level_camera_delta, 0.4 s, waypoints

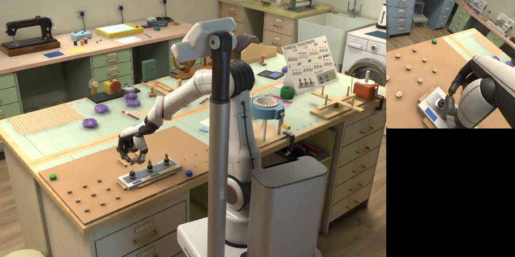R -246 938 1555, -6 99 -10, -84 0 54, 0, tips 25 51 154, 26 80 156, 9 64 89, -15 61 79, -31 60 72. Base. Camera 1042, 0 45 89, 100 0 0

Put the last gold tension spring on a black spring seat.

R501504501500501500501t501506498i501493497m500499501r500500500l501500500 B500500500
